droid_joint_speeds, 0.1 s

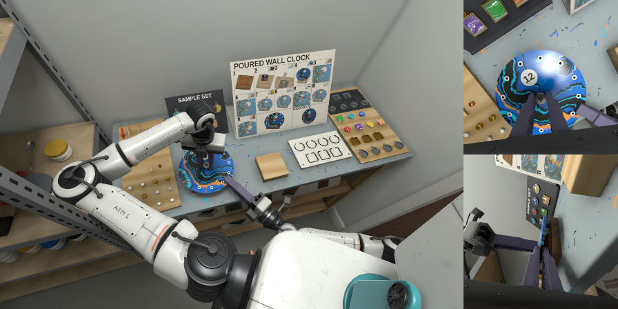R joints 47 0 -104 91 -57 -34 16, 336 309 42, 39 92 0, 0 0 -100, 6. L joints 69 85 -67 119 -90 93 -133, 355 401 63, 0 0 -100, 24 -97 0, 23. Torso joints 351. Base. Camera 23 207 744, 51 16 -85, 36 -93 4

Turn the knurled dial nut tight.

[0.00, 0.00, 0.00, 0.01, 0.00, 0.00, 0.00, 1.00, -0.04, 0.00, 0.06, 0.01, 0.00, 0.02, -1.36, 1.00, 0.000, 0.000, 0.000, 0.00]
